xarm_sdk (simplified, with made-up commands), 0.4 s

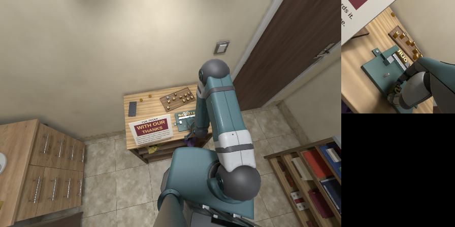R 383 140 29, 5 -12 -99, 85 53 -2, 8, tips 14 30 124, 15 63 126, 7 44 63. Base. Head 14 63. Camera 1 188 950, 44 11 -89, 24 -97 0
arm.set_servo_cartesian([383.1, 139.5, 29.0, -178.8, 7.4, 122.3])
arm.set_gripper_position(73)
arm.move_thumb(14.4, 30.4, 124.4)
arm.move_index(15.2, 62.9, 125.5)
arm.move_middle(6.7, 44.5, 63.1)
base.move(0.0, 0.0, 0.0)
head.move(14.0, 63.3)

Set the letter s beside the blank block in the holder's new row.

arm.set_servo_cartesian([408.6, 168.6, 30.1, -178.9, 5.5, 121.9])
arm.set_gripper_position(0)
arm.move_thumb(16.4, 40.4, 121.4)
arm.move_index(16.5, 54.4, 122.9)
arm.move_middle(6.7, 44.6, 63.2)
base.move(0.1, 0.0, 0.0)
head.move(13.9, 63.2)
